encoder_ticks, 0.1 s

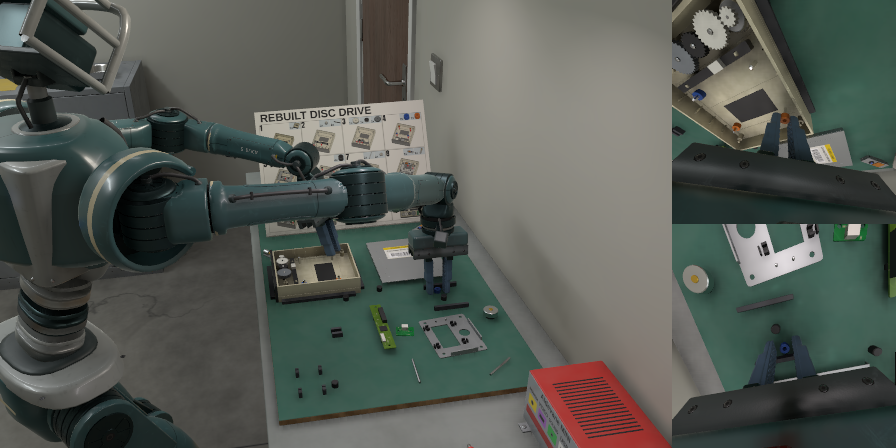R joints 89 40 -116 53 -80 77 142, 556 -408 26, -12 -13 -98, -76 65 1, 23. L joints 83 -10 -97 54 -87 63 -17, 504 -168 56, 5 -31 -95, 98 18 0, 12. Torso joints 409. Base. Camera -399 -990 762, 66 59 -47, 65 -76 -3
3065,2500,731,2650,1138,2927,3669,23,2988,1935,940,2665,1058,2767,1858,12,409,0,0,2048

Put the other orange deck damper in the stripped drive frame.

3065,2500,731,2650,1139,2927,3669,23,2975,1931,933,2655,1053,2757,1853,8,409,0,0,2048
